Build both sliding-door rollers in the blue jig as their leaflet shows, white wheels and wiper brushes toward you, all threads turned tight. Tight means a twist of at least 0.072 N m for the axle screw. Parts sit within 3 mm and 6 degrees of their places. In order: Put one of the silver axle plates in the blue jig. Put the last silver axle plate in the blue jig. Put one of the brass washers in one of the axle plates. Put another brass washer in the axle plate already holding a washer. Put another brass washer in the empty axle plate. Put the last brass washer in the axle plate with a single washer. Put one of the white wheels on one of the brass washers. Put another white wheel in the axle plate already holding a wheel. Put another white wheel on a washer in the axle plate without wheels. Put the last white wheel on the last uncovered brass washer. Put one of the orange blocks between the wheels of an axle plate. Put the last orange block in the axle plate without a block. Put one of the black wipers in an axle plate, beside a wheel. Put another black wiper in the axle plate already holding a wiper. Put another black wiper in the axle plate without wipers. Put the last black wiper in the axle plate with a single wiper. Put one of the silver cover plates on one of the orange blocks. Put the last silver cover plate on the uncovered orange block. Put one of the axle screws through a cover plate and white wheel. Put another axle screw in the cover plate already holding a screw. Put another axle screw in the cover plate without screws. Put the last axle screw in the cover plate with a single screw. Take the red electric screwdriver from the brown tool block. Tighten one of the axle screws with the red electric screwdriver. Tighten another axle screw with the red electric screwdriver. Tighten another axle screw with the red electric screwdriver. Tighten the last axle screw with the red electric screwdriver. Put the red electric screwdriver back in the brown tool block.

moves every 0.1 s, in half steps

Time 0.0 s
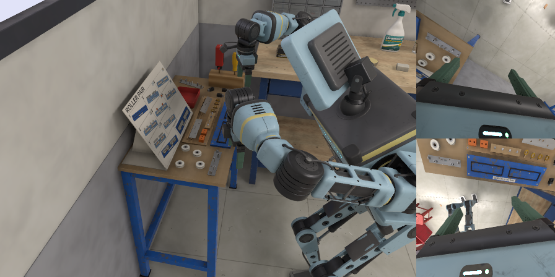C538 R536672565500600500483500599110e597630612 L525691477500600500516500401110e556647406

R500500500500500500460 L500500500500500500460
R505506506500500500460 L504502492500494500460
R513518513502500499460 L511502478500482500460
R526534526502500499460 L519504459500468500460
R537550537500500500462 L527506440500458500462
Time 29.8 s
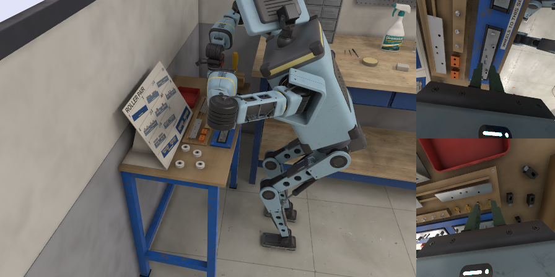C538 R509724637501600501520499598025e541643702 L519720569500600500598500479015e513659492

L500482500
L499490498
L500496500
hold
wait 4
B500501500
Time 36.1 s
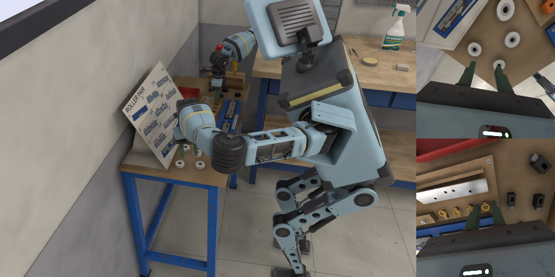C538 R514735638501600501519499598025e577656674 L483723514499600500595500531043e516661444

hold
R500502500
R502500499500502500489
hold
hold
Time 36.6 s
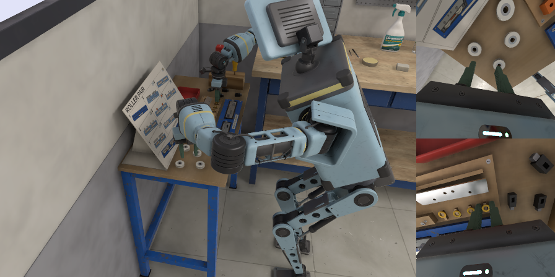C538 R514736638501600501520499598018e577656674 L483723514499600500595500531043e516661444

hold
R498498501
R500486500
R502474499
R505470496
R512472493e512484503
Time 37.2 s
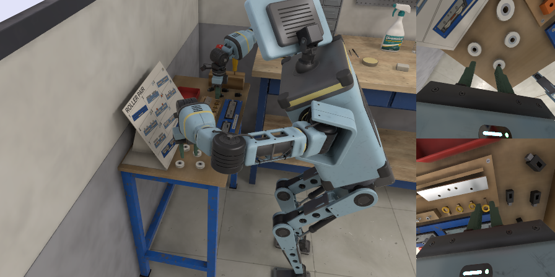C538 R515731637500600501520499598017e578654675 L483723514499600500595500531043e516661444

R528476480e515482503
R543482468e524496511
R556490461e524514514
R560496460
R551500464
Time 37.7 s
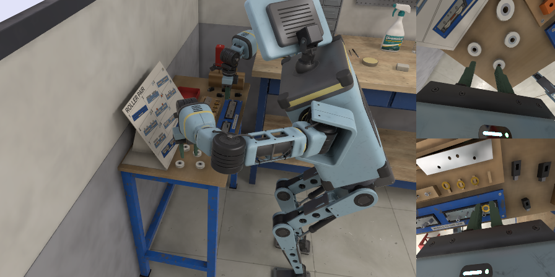C538 R527727629500600501520499598017e584654677 L483723514500600500595500531043e516661444

R540502470
R528508480
R517510489
R506512495
R502510499
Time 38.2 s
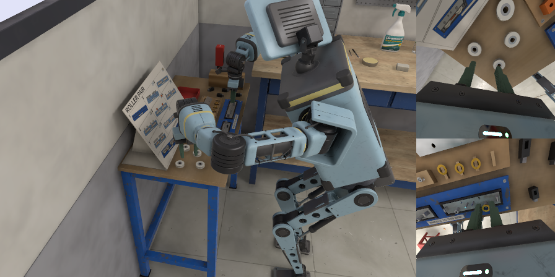C538 R533729625500600501520499598017e585655678 L483723514499600500595500531043e516661444

R500506500
hold
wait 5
R502502499
R503506500
R503508500
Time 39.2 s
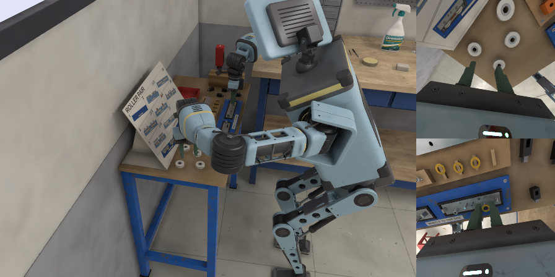C538 R533731625500600501520499598017e585656678 L483723514499600500595500531043e516661444

R502508499
R500508500
R500508500
R500508500
R500510500
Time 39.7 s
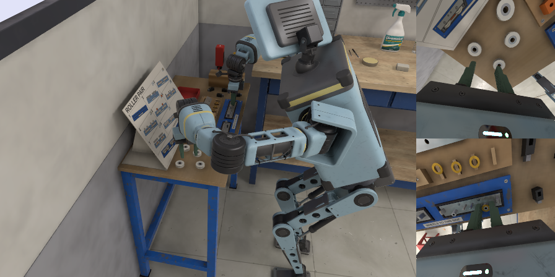C538 R533732625500600501520499598018e585657678 L483723514499600500595500531043e516661444

R500510500
R500510500
R500510500
R500510500
R500508500
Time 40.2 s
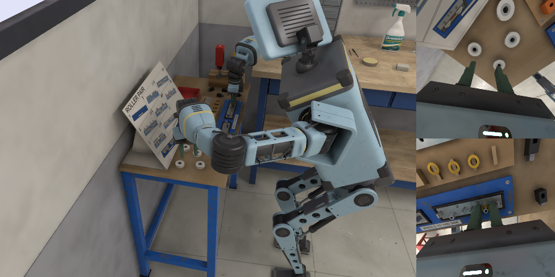C538 R533735625500600501520499598017e584658678 L483723514499600500595500531043e516661444

hold
hold
R500500500
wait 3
R500500500500500500510
R500500500500500500507
hold
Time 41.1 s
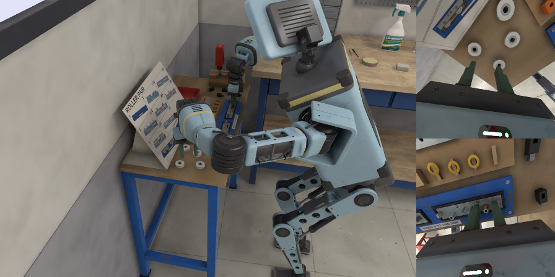C538 R533735625500600501520499598024e584658678 L483723514499600500595500531043e516661444

hold
R500496500
R500484500
R500472500
R498466501
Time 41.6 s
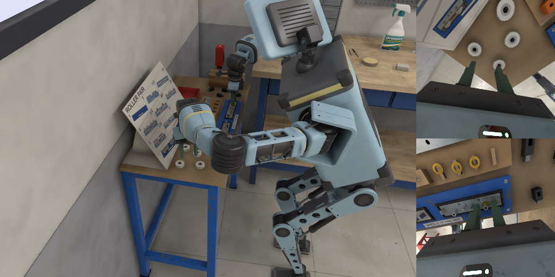C538 R533731625500600501520499598024e585657678 L483723514499600500595500531043e516661444

R494468502
R481476505500498500500
R465486507
R446494512
R434500514e462492482
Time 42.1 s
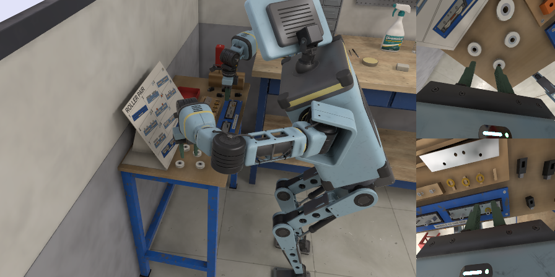C538 R524727627500600500520499598024e582655677 L483723514499600500595500531043e516661444

R433506515e461494480
R443510512e465500482
R459512510e473502486
R474512506e483504491
R487512503
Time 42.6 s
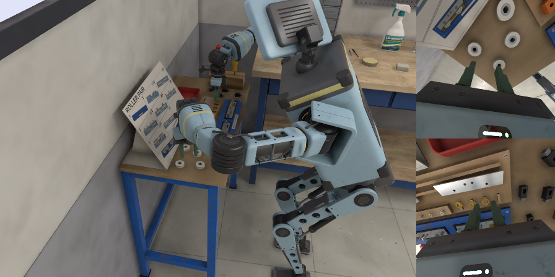C538 R512730629501600501520499598024e574655672 L483723514500600500595500531043e516661444

R494510502
R498504501
hold
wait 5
R500510500
R500518500
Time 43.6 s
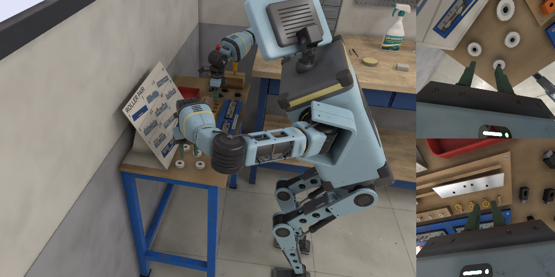C538 R512731630500600501520499598024e573656672 L483723514499600500595500531043e516661444

R500522500
R500518500
R500514500
R500510500
hold
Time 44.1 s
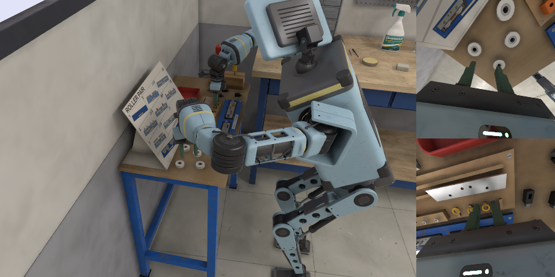C538 R512736630500600501520499598024e572658672 L483723514499600500595500531043e516661444

hold
R500500500500500500489
hold
hold
hold
R500498500
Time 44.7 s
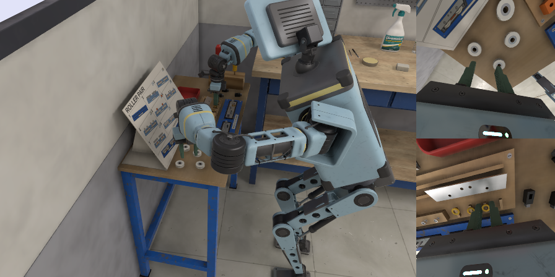C538 R512736630500600501520499598018e572658672 L483723514499600500595500531043e516661444

R500486500
R500472500
R505466493
R512470483
R525478464
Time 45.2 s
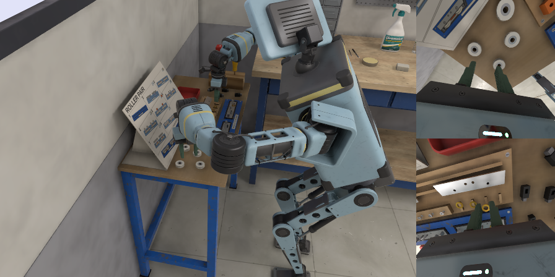C538 R513729628500600501520499598017e573656672 L483723514499600500595500531043e516661444

R539484446e499482496
R550490432e494482492
R552494428e490484490
R546500435
R536504448
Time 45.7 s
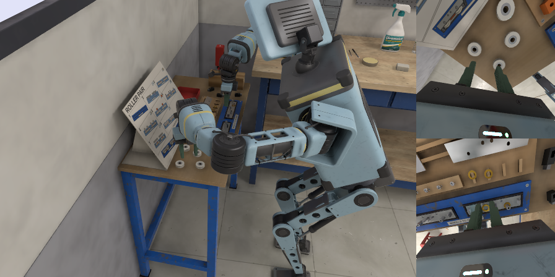C538 R524727613500600501520499598017e571652670 L483723514500600500595500531043e516661444

R524508466
R515512480
R507512492
R503510498
R502506499
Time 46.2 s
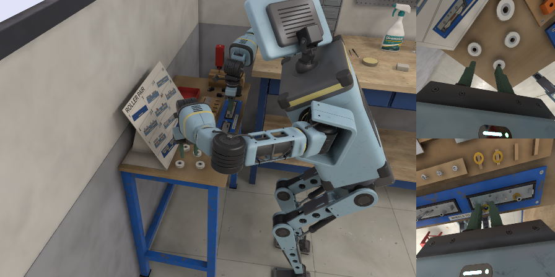C538 R529729607500600501520499598017e569653669 L483723514499600500595500531043e516661444

hold
hold
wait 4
R500502500
R500506500
R502508499
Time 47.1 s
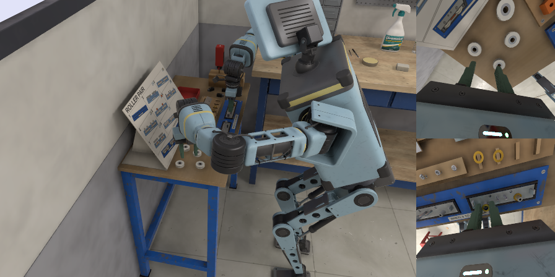C538 R529731607500600501520499598017e569653669 L483723514499600500595500531043e516661444

R500508500
R500508500
R500508500
R500510500
R500510500
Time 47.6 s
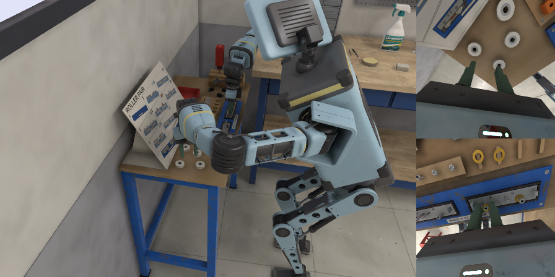C538 R529733606500600501520499598017e568654668 L483723514499600500595500531043e516661444

R500510500
R500508500
R500508500
R500510500
R500508500
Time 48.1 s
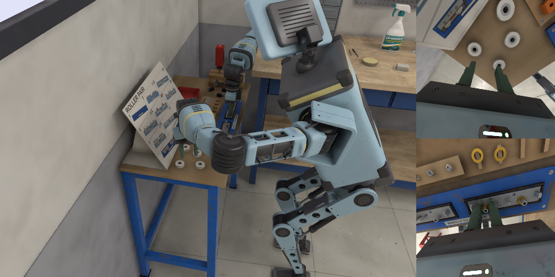C538 R529735606500600501520499598017e568655668 L483723514499600500595500531043e516661444

hold
hold
R500500500499500498510
R500500500499500498507
hold
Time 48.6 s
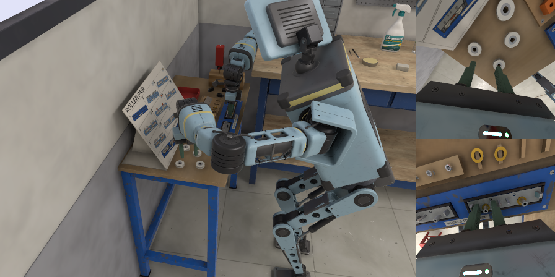C538 R529735606501600500519500598024e568656668 L483723514499600500595500531043e516661444

hold
R500494500
R500480500e504484499
R500468500
R500464500
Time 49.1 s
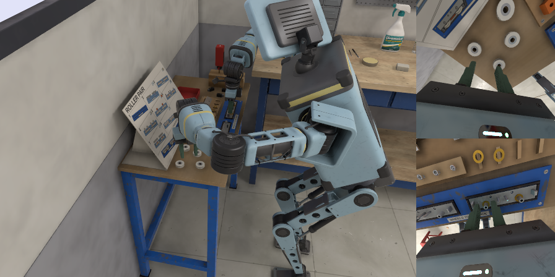C538 R529732606501600500520500598024e569653668 L483723514500600500595500531043e516662444

R492468506
R480478516
R463488530
R447496542501500502500
R441504547e497504500
